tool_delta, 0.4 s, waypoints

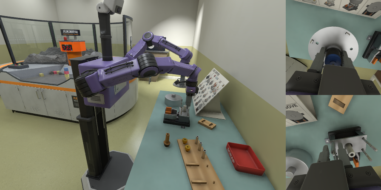R 302 396 799, 0 100 0, -24 0 -97, 26. L 311 327 1019, 0 100 0, -24 0 -97, 43. Base. Camera 507, 1 40 92, 100 -2 0

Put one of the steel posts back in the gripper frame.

R502512448500500499500 L499501499500500500490 B500500500
